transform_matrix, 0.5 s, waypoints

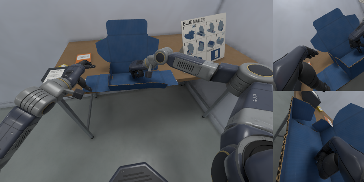R 607 -71 815, 23 9 -97, 49 85 19, 0, tips 21 44 81, 17 48 125, 6 44 74, -10 40 66, -22 39 60. L 525 147 907, 56 -29 -78, -77 17 -62, 96, tips 15 12 123, 21 -104 125, 4 -106 125, -12 -107 122, -28 -104 102. Base. Head -8 48. Camera 107 -12 1239, 67 -10 -74, -14 -99 0
right matrix: -0.839 0.494 0.226 0.607 0.523 0.848 0.088 -0.071 -0.148 0.192 -0.970 0.815; gripper: 0.000; thumb: 0.021 0.044 0.081; index: 0.017 0.048 0.125; middle: 0.006 0.044 0.074; ring: -0.010 0.040 0.066; little: -0.022 0.039 0.060
left matrix: -0.314 -0.770 0.556 0.525 -0.940 0.170 -0.295 0.147 0.132 -0.615 -0.777 0.907; gripper: 0.096; thumb: 0.015 0.012 0.123; index: 0.021 -0.104 0.125; middle: 0.004 -0.106 0.125; ring: -0.012 -0.107 0.122; little: -0.028 -0.104 0.102
base: 0.000 0.000 0.000
head: -0.144 0.832

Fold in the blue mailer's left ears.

right matrix: -0.843 0.495 0.210 0.606 0.519 0.851 0.077 -0.070 -0.141 0.174 -0.975 0.801; index: 0.015 0.063 0.127; middle: 0.006 0.043 0.075
left matrix: -0.367 -0.716 0.593 0.536 -0.930 0.278 -0.240 0.050 0.006 -0.640 -0.768 0.889; index: 0.021 -0.106 0.124; little: -0.028 -0.104 0.103
head: -0.142 0.832
